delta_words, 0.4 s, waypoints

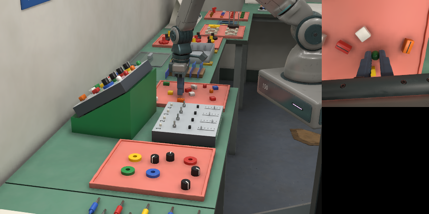R 77 606 1687, 0 100 0, -22 0 -98, 14. Base. Camera 1420, 0 37 93, 100 0 0

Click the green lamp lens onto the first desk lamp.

R left 1 up 46 near 72 close 14 B500500500
